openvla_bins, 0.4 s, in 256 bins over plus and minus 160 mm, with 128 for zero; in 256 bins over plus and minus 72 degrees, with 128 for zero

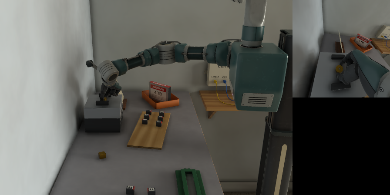R -199 1 1491, -36 79 49, 41 -34 85, 16, tips 13 25 124, 15 67 125, 6 45 63, -10 43 56, -22 42 50. Base. Camera 690, -1 -93 -37

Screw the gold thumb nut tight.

128 127 130 129 58 82 54 128 127 128 128 130 128 128 128 129 128 128 128 128 128 128 128 128 128
